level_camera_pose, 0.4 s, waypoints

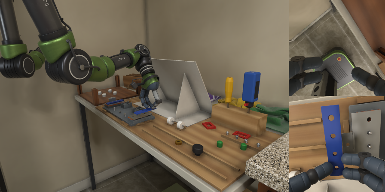R 15 284 789, 1 100 -2, -55 2 83, 12, tips 0 -14 129, 12 15 131, -12 15 131. L -451 207 1145, 0 100 0, 99 0 -11, 40, tips 0 29 129, 12 -28 131, -12 -28 131. Base. Camera 366, -1 28 96, 100 5 0
R504571447501600498445502583012t500500500i500500500m500500500 L387552536500600500599500489040t500500500i500500500m500500500 B500500500

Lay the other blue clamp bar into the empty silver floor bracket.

R496575462501600499443501582000t500511494i500490494m500490495 B501500500
